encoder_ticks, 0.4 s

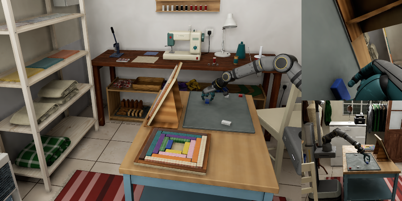R joints 51 52 18 71 -6 16 -49, 541 -386 29, 3 -40 -91, 100 2 3, 17, tips 13 18 105, 12 60 105, 6 37 62. Torso joints 468. Base. Camera 539 1178 702, 21 -89 -40, -98 -21 -3
2628,2641,2252,2859,1980,2229,1490,17,13,18,105,12,60,105,6,37,62,468,0,0,2048

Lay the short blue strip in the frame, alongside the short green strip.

2625,2652,2247,2857,1979,2221,1491,17,13,18,105,12,60,105,6,37,62,468,0,0,2048
